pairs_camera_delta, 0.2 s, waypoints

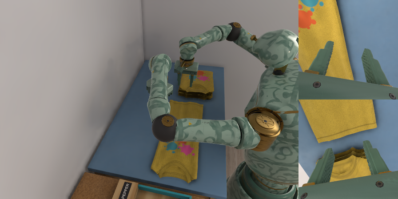R 186 -83 1136, 5 76 64, -96 -15 25, 50. L 46 26 1005, 1 81 59, -79 -36 50, 50. Base. Camera 1614, -3 -78 -63

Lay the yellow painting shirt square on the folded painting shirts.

R: position x=+9 y=+7 z=-4 rotation rx=-0.4 ry=+3.1 rz=+3.2 | L: position x=+2 y=+4 z=+2 rotation rx=+0.6 ry=+2.7 rz=+1.7 | base forward=+0 left=+0 turn_left=+0.0
